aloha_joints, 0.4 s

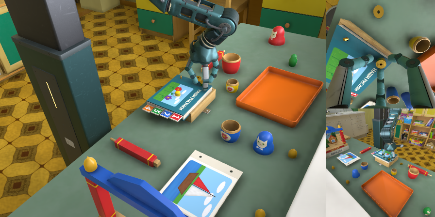R joints 69 25 46 9 -110 13, 218 -315 73, 0 0 -100, 14 -99 0, 41, tips 0 -29 153, 25 14 153, -24 14 153. Torso joints 822. Base. Camera -545 -761 670, 60 50 -63, 60 -80 -7
[1.205, 0.437, 0.803, 0.155, -1.921, 0.225, 0.28, 0.000, -0.029, 0.153, 0.025, 0.014, 0.153, -0.024, 0.014, 0.153, 0.822, 0.000, 0.000, 0.000]

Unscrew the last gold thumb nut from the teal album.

[1.207, 0.442, 0.795, 0.157, -1.922, 0.226, 0.22, 0.000, -0.023, 0.153, 0.020, 0.011, 0.153, -0.019, 0.011, 0.153, 0.822, 0.000, 0.000, 0.000]
